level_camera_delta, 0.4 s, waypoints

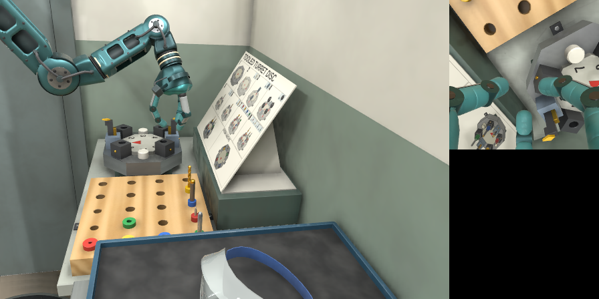R -119 349 922, 0 100 8, -68 -6 73, 38, tips 0 -27 152, 23 13 152, -24 14 152. Base. Camera 1387, 3 42 91, 100 -6 0

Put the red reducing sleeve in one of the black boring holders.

R494500352502500501499t500500500i500500500m499501500 B500500500
